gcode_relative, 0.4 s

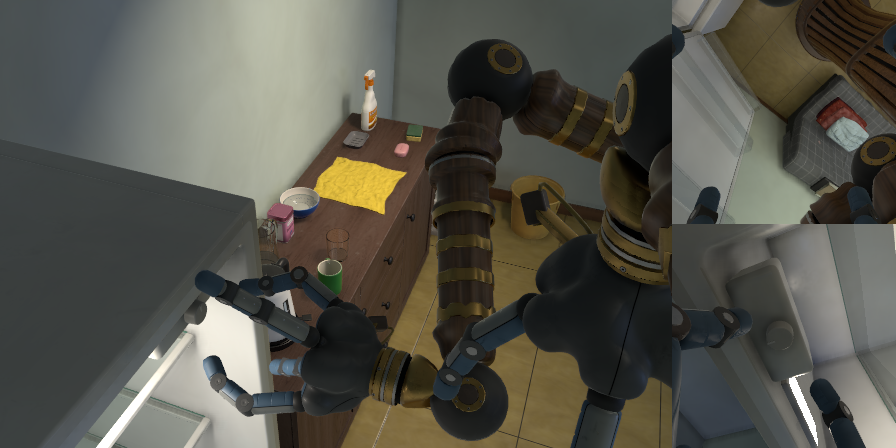R 689 191 1717, 100 4 0, -4 91 -42, 78, tips 0 -49 179, 146 0 157, 0 49 179, -146 0 157. L 305 272 1847, 0 0 -100, 0 -100 0, 195, tips 0 110 179, 110 0 179, 0 -110 179, -110 0 179. Camera 346 639 2295, 34 -72 -61, -91 -42 -1

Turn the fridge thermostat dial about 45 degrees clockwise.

T1 G91 G1 X34.8 Y2.5 Z4.1 A0.0 B0.0 C0.0 S41.9
T1 M100 (thumb) 0.0 15.6 0.1
T1 M100 (middle) 0.0 -15.2 0.2
T2 G91 G1 X0.2 Y0.4 Z-0.1
